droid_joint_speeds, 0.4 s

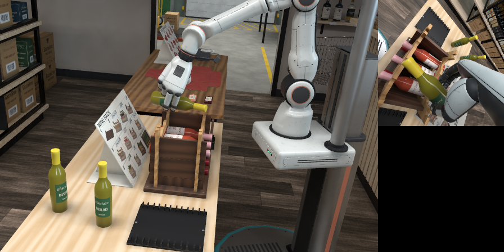R joints 13 0 119 -7 48 -95, 529 -135 317, 5 -57 -82, 51 72 -47, 50, tips 22 30 176, 34 101 178, 9 101 178, -14 61 79, -31 59 72. Torso joints 584. Base. Camera 796 1380 897, -20 -89 -41, -98 19 6

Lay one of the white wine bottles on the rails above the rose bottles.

[0.21, -0.12, 0.29, 0.37, -0.07, -1.10, 0.74, 0.000, 0.000, 0.000, 0.000, 0.000, 0.000, 0.000, 0.000, 0.000, 0.000, 0.000, 0.000, 0.000, 0.000, 0.000, 0.000, 0.000, 0.000, 0.000]
